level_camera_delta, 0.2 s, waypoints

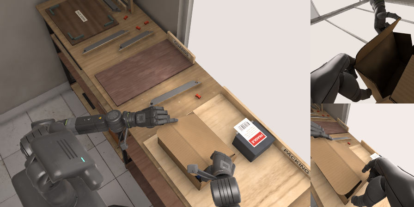R 182 964 379, -20 96 19, 45 -8 89, 46, tips 15 5 125, 15 88 126, 7 43 74, -10 40 66, -21 40 59. L 61 1006 586, 92 34 19, -39 86 33, 33, tips 15 -14 125, 15 -80 125, 6 -43 74, -10 -40 66, -21 -39 60. Base. Camera 1158, 0 83 55, 100 0 0

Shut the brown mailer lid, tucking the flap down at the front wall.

R498492501486504512501t500500500i500500500m499499500r500500500l500500500 L500500500500500500499t500500500i500500500m500500499r500500500l501500500 B500500500
